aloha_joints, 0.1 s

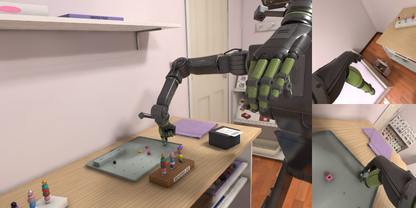R joints 84 75 -123 99 -105 89 -8, 277 -511 26, 0 0 -100, -79 -61 0, 2, tips 15 35 125, 16 58 127, 7 44 66, -10 41 59, -22 41 54. L joints 81 42 -41 105 60 -109 43, 509 227 403, 0 0 -100, -100 0 0, 96, tips 15 12 123, 21 -106 124, 4 -106 125, -13 -107 122, -28 -104 102. Torso joints 446. Base. Camera 934 502 511, -51 -83 -22, -84 53 -7
[1.408, 0.735, -0.720, 1.833, 1.054, -1.909, 0.755, 1.00, 0.015, 0.012, 0.123, 0.021, -0.106, 0.124, 0.004, -0.106, 0.125, -0.013, -0.107, 0.122, -0.028, -0.104, 0.102, 1.470, 1.317, -2.144, 1.730, -1.837, 1.551, -0.143, 0.02, 0.015, 0.035, 0.125, 0.016, 0.058, 0.127, 0.007, 0.044, 0.066, -0.010, 0.041, 0.059, -0.022, 0.041, 0.054, 0.446, 0.000, 0.000, 0.000]

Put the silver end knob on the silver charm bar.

[1.408, 0.735, -0.720, 1.834, 1.054, -1.909, 0.755, 1.00, 0.015, 0.012, 0.123, 0.021, -0.106, 0.124, 0.004, -0.106, 0.125, -0.013, -0.107, 0.122, -0.028, -0.104, 0.102, 1.502, 1.330, -2.131, 1.784, -1.865, 1.598, -0.167, 0.00, 0.016, 0.045, 0.122, 0.018, 0.048, 0.123, 0.007, 0.044, 0.064, -0.010, 0.042, 0.057, -0.022, 0.042, 0.052, 0.446, 0.000, 0.000, 0.000]
